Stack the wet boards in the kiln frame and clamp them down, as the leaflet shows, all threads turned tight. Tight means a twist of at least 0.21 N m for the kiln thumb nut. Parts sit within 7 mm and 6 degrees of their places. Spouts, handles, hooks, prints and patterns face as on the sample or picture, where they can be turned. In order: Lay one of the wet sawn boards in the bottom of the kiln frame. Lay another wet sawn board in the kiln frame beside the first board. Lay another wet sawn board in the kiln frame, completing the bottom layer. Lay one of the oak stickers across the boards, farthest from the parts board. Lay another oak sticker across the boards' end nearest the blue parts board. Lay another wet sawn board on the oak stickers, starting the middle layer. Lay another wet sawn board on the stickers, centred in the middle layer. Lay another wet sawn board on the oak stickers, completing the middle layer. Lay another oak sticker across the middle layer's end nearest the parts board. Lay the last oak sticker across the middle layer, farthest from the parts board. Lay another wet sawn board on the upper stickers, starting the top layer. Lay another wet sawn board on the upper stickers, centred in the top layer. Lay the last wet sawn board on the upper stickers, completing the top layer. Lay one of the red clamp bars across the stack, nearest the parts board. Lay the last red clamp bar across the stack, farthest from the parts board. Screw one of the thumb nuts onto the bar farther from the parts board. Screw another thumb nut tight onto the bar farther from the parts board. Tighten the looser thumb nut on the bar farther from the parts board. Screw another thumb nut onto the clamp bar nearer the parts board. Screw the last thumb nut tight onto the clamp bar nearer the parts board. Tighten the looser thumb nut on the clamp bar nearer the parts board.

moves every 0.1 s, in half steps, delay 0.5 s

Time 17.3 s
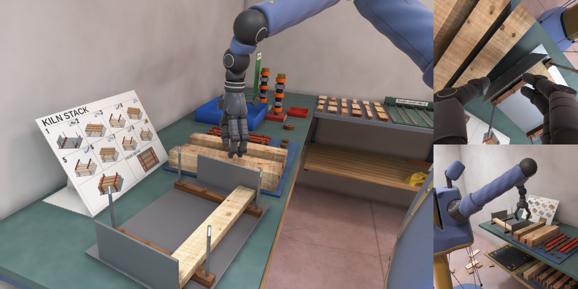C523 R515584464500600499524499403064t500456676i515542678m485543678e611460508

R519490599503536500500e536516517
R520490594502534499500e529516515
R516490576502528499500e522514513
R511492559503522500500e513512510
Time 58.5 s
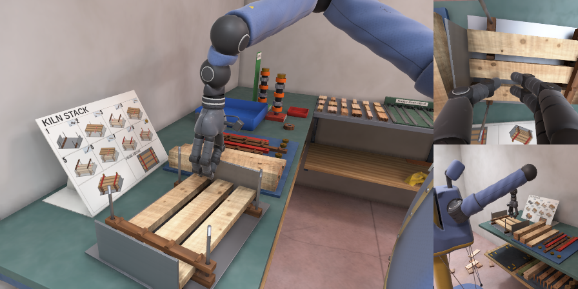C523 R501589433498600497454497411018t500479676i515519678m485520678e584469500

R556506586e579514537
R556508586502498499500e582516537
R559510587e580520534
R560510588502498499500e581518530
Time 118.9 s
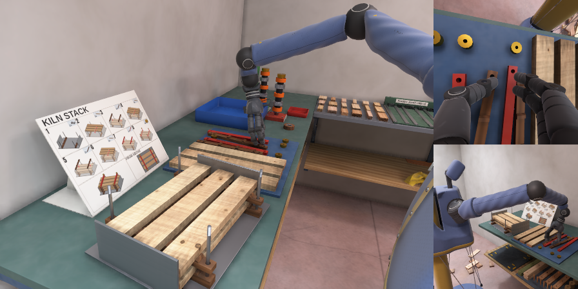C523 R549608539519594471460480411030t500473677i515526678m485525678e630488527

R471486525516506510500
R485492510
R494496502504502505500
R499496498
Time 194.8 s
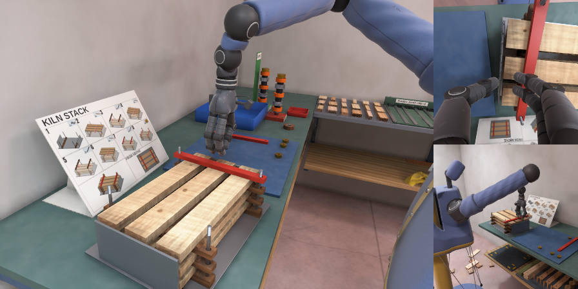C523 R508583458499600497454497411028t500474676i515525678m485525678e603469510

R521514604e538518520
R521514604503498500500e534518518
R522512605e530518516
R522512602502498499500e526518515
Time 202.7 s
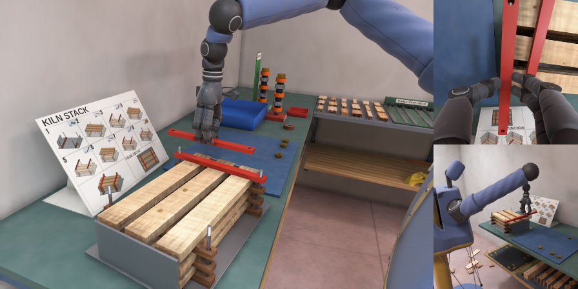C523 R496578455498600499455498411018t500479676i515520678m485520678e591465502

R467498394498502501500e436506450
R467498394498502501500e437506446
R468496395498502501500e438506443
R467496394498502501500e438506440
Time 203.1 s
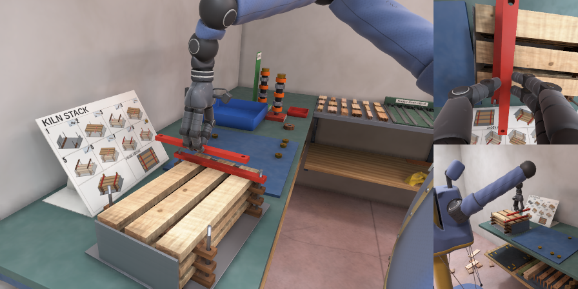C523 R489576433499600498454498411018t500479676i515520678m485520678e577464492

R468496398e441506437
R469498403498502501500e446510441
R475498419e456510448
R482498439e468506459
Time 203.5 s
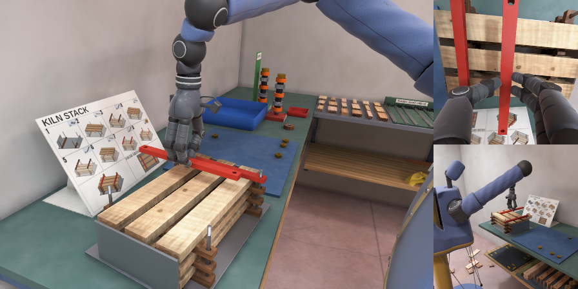C523 R482576411499600498453498412018t500479676i515520678m485520678e564464479

R490496461
R496496480
R499496493
hold
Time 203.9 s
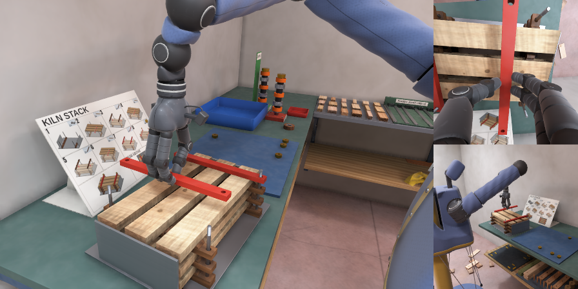C523 R475576390499600497452497413018t500479676i515520678m485520678e552465465

hold
hold
hold
R502498499
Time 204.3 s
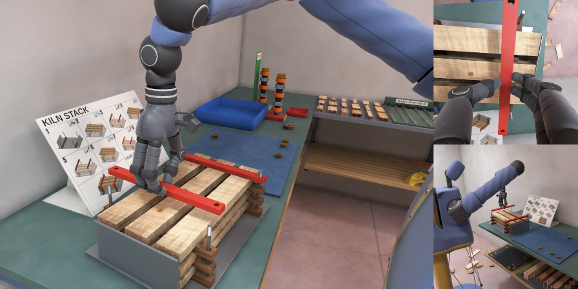C523 R473576383498600497452497413018t500479676i515520678m485520678e550465462

hold
hold
hold
hold
hold
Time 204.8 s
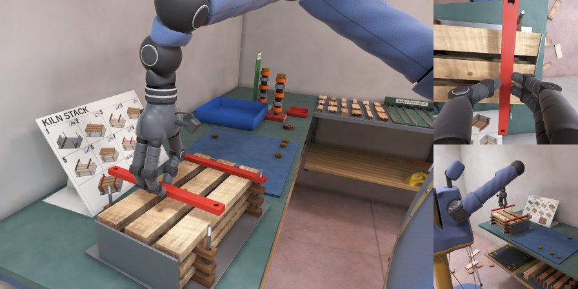C523 R473576383498600497452496413018t500479676i515520678m485520678e550465462

hold
R498498491
R495500485
R489506475
R487510469
R489514472
R496516483
R498516491
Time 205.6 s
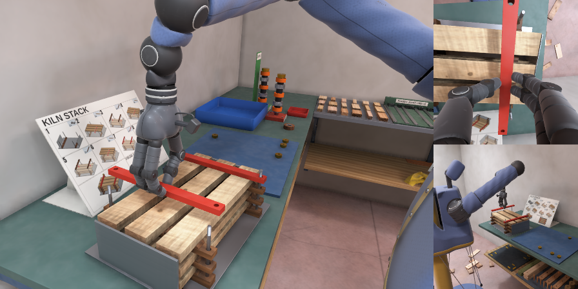C523 R473577382498600497452496413018t500479676i515520678m485520678e549466461

R500514497
R502510499
R503506497
hold
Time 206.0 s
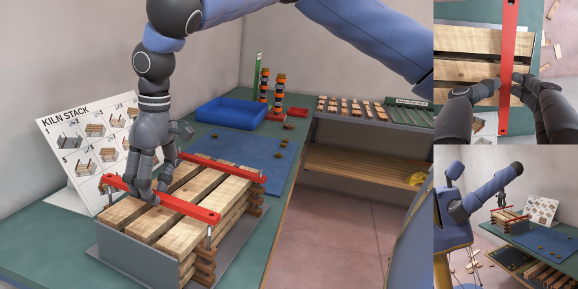C523 R471580377498600497452497413018t500479676i515520678m485520678e545468457

hold
hold
R500500497
R500506497
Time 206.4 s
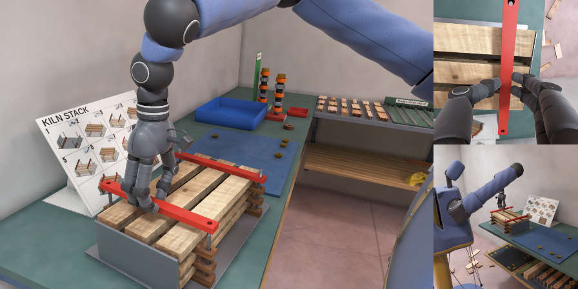C523 R470583377498600497452496413018t500479676i515520678m485520678e544470458

R502514499
R502520499
R502518499e493510498
R502514499t500516494i500486495m500486495
R500508497t500505498i500495498m500495498
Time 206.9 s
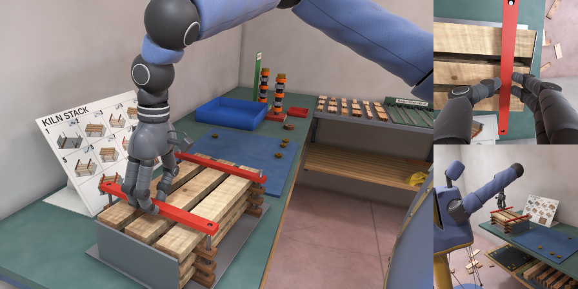C523 R470584377498600497452496413018t500479676i515520678m485520678e544471458

Rt500499500i500501500m500501500
Rt500498500i500502500m500502500
Rt500497500i500503500m500503500
R502498499t500497500i500503500m500503500
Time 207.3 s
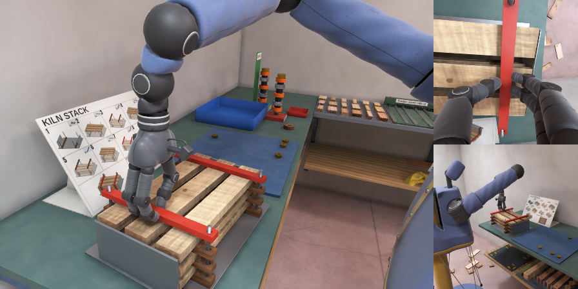C523 R470589377498600497452497413018t500479676i515520678m485520678e543473458

R502496499t500497500
hold
hold
hold
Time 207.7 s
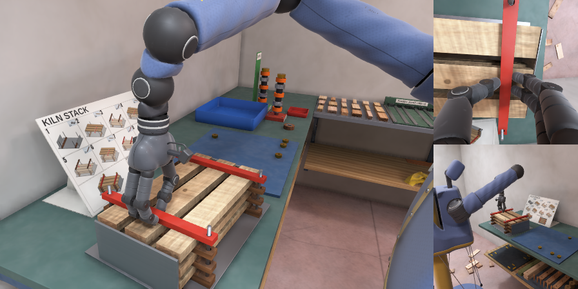C523 R470589377498600497452497413022t500477676i515522678m485522678e543473458

R500494497
R503490500
R508482506500498500500
R514474517500494500500
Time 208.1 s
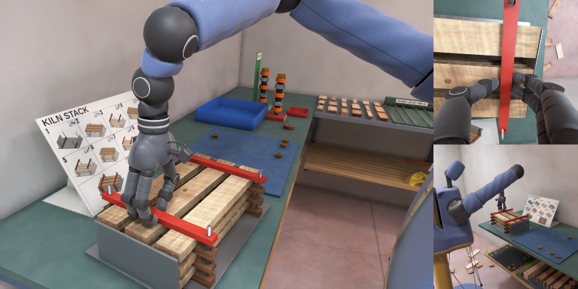C523 R470589377498600497452496413028t500474676i515525678m485525678e543473458

R528472536502488499500
R543474556502482499500e545474546
R553482573500476500500t500499500e559476563
R560490585501472502500
R564494590503470500500
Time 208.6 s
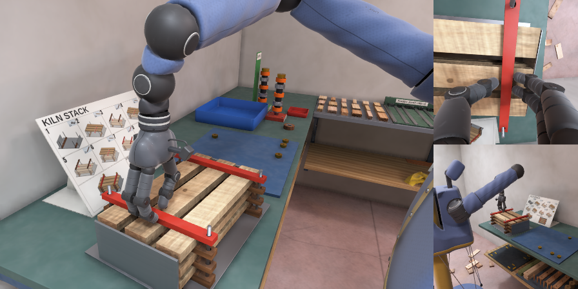C523 R471587378498600497453496412028t500474676i515525678m485525678e545471460

R567494590502470499500t500497500i500503500m500503500e573488572
R566496589502470499500e577486568
R564494587502470499500t500498500e579488564
R566496589502468499500e579494561
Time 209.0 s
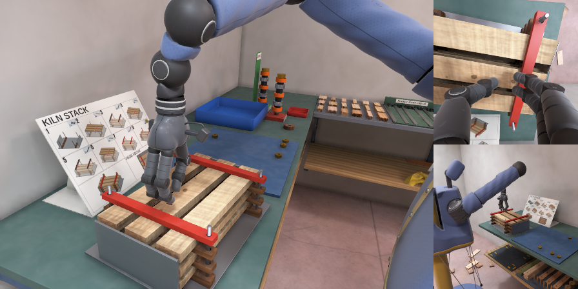C523 R480582392498600497466497406028t500474676i515525678m485525678e557466473

R564496590502468499500e582494559
R564500590502470499500e584496555
R564502587502468499500e584500552
R564510587502466499500e583506550
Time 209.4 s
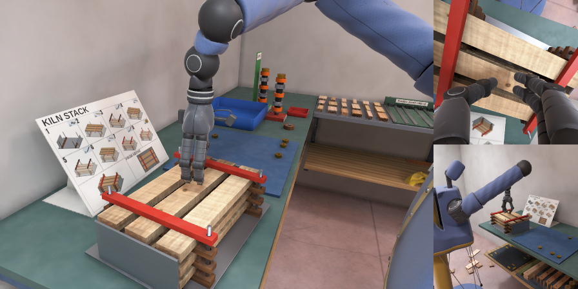C523 R494582412498600498488497401033t500471676i515527678m485527678e574463488

R562512587503466500500e581510549
R562516587503466500500e582514546
R564518587502466499500e583516542
R564520587502466499500e584518539
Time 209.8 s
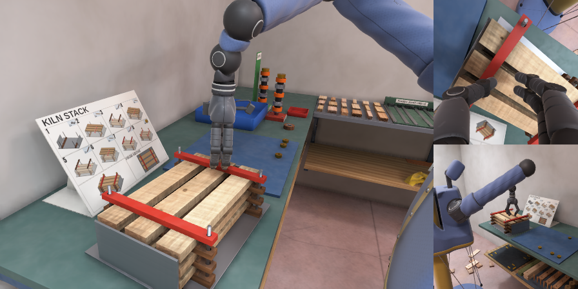C523 R508582432499600497512498401034t500471676i515528678m485528678e593462501

R563520586503466500500e584518536
R563520586503466500500e584520533
R563518588503468500500e584524530
R563520588503468497500e583526529
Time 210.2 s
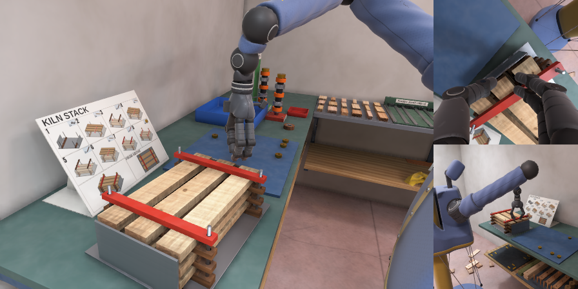C523 R521585452499600498537498407034t500471676i515528678m485528678e612464511

R564520587503470497500e582528525
R562520587503470500500e584528520
R562518587503470500500e585528519
R563520586502470499500e580530516
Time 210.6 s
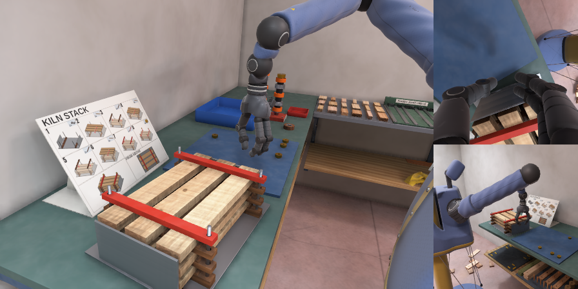C523 R535590471499600498559499420034t500471676i515528678m485528678e631468518

R563520586502470499500e577530513
R560518585503470500500e572530510
R558516580504472499500e565528508
R548514565504476499500e552524505
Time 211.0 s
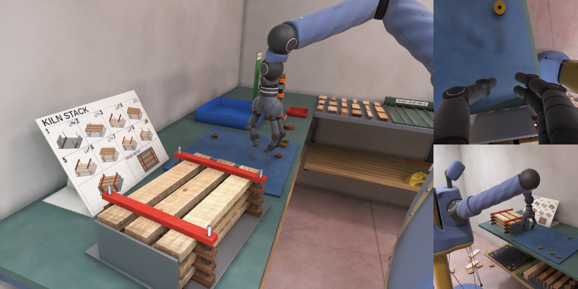C523 R548595491499600499576500435034t500471676i515528678m485528678e649474523

R535510549502482499500e538520504
R522504529502488499500e523512502
R510500512
R504498502
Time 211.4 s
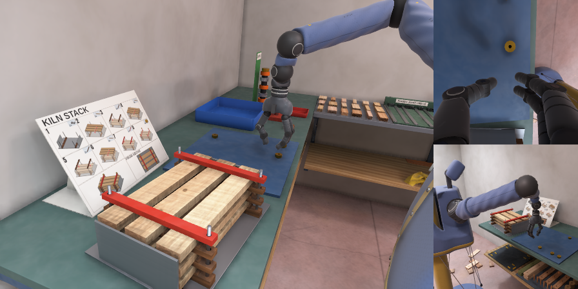C523 R561600511500600499589500454034t500471676i515528678m485528678e665480525

R502498499
hold
hold
hold
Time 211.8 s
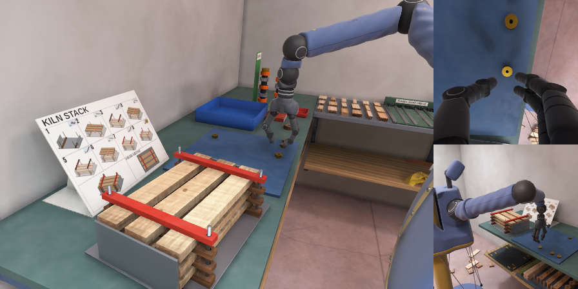C523 R568602520500600499594500465034t500471676i515528678m485528678e671482526

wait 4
R499496496
hold
hold
R500496497
hold
R500498497
